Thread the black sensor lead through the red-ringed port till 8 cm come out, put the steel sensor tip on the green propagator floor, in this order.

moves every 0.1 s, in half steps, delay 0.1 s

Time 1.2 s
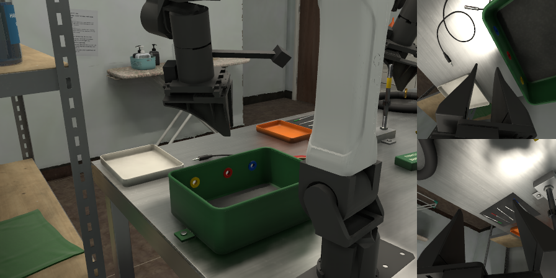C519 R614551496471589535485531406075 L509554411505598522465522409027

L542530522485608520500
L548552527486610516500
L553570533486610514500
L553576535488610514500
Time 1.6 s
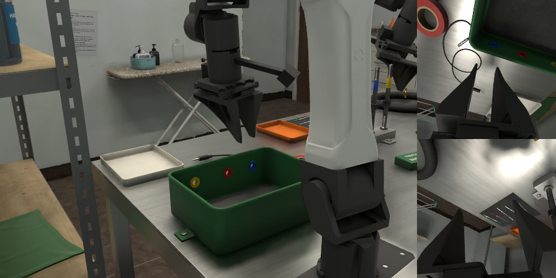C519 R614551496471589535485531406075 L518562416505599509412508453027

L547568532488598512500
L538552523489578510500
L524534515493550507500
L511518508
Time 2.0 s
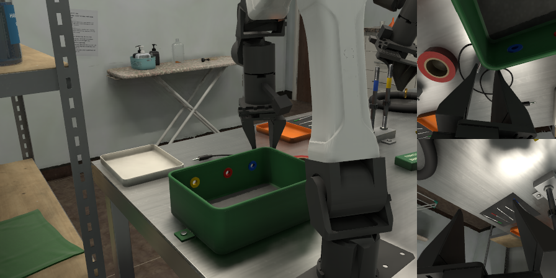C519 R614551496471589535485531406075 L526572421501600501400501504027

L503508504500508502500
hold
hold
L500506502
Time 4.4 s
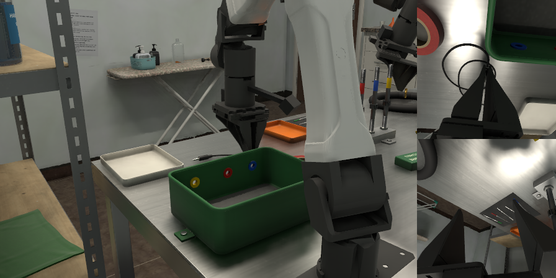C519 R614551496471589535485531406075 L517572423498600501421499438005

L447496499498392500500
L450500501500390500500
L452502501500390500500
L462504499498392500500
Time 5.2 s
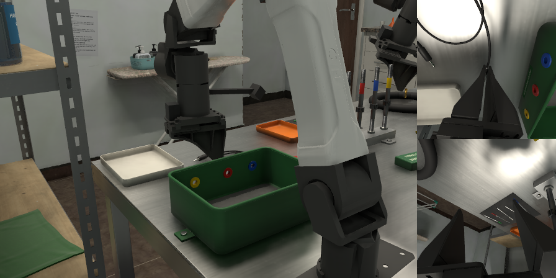C519 R614551496471589535485531406075 L503574424500600497550498413005

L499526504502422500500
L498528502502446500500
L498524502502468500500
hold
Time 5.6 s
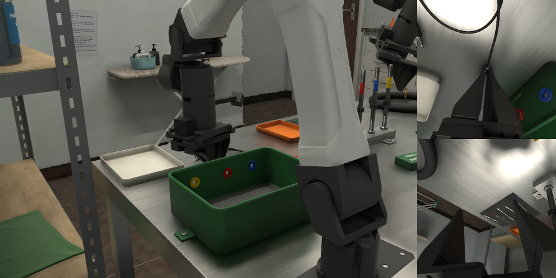C519 R614551496471589535485531406075 L503579424501600497579498439005

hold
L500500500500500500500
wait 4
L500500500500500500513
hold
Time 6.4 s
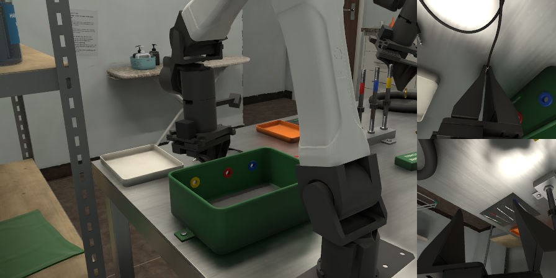C519 R614551496471589535485531406075 L503579424501600498580498440005

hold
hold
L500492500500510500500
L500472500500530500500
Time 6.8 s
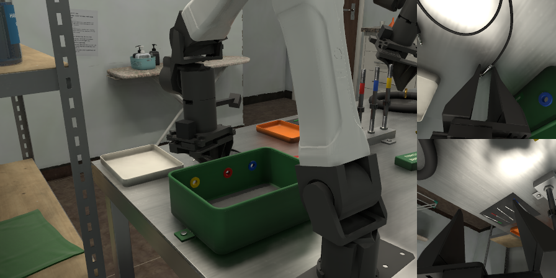C519 R614551496471589535485531406075 L503579424501600498580498440018

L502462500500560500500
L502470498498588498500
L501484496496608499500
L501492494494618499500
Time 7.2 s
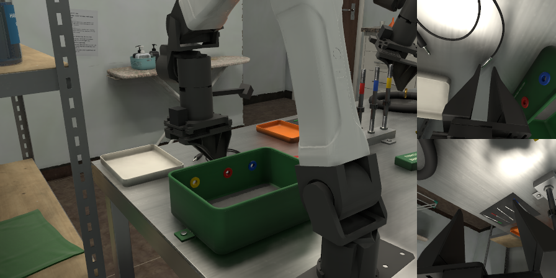C519 R614551496471589535485531406075 L503573424500600497548497412018

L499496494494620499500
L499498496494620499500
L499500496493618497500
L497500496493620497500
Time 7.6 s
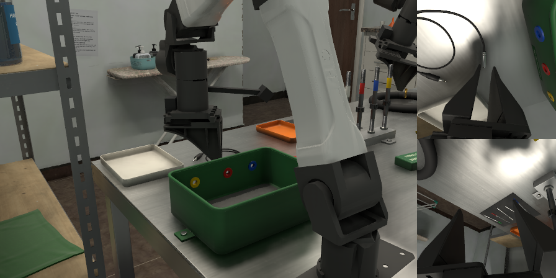C519 R614551496471589535485531406075 L503572423498600495473494404018

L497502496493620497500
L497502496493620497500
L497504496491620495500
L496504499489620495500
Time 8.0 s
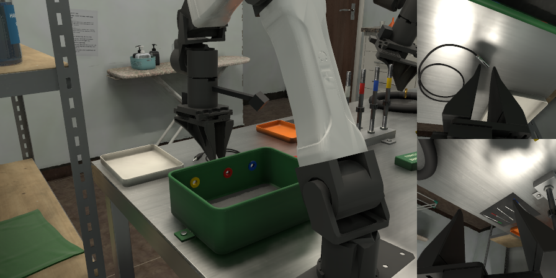C519 R614551496471589535485531406075 L503573423495600494413493451018

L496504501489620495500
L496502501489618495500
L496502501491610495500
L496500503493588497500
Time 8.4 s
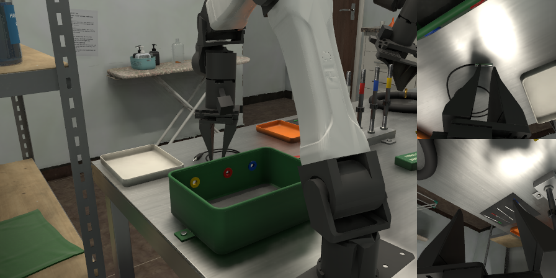C519 R614551496471589535485531406075 L503573423493599492402495518018

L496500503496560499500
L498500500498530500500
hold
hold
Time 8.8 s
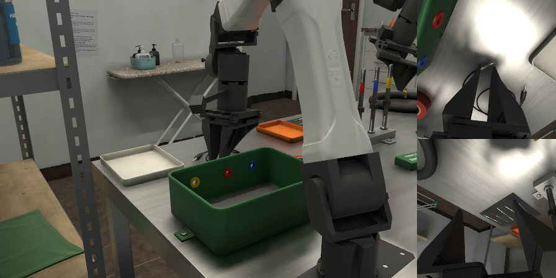C519 R614551496471589535485531406075 L503574423492599491419499558018

L496498503
hold
L496498503502502502500
L498498502
hold
L498500502500506502500
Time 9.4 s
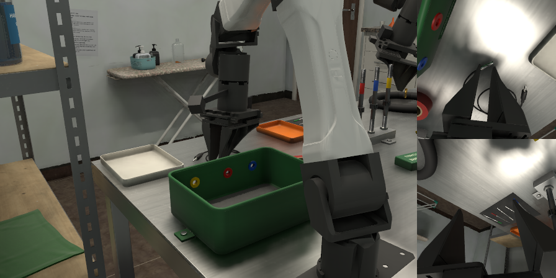C519 R614551496471589535485531406075 L503574423492599492419498559018

L500500502500514502500
L503500504500524502500
L505502503500532502500
L507502505500538502500
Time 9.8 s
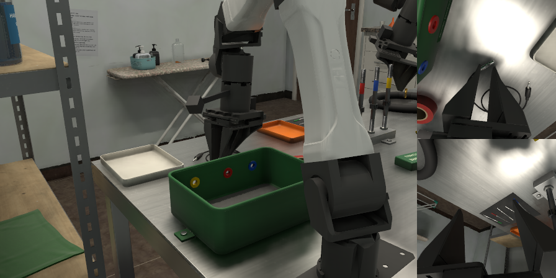C519 R614551496471589535485531406075 L503574423490599493427498569018

L507504505500540502500
L507504505500542502500
L507502505500542502500
L507502505500542502500
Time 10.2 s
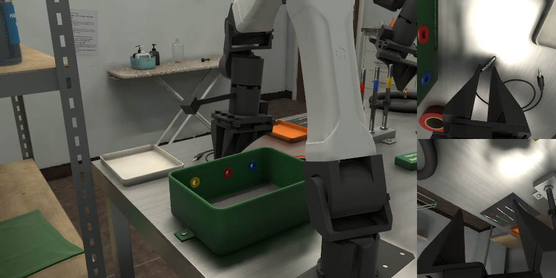C519 R614551496471589535485531406075 L505575424488599495448498585018

L507502505500542502500
L507506505501540504500
L507510505501538504500
L505516505500530502500
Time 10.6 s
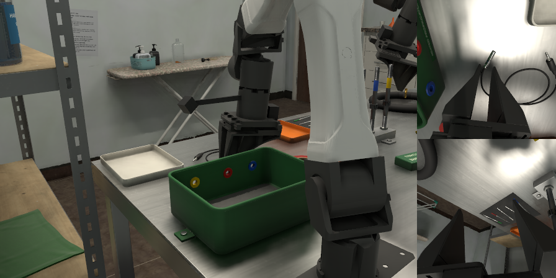C519 R614551496471589535485531406075 L507576425486599499472497596018

L503520504
L500518502
hold
L500506500
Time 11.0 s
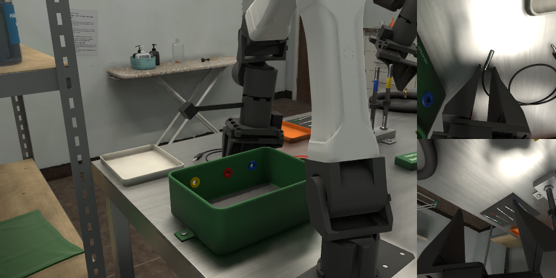C519 R614551496471589535485531406075 L507579425486599500478497598018

hold
L500504502500502500500
L500504502500502500482
hold
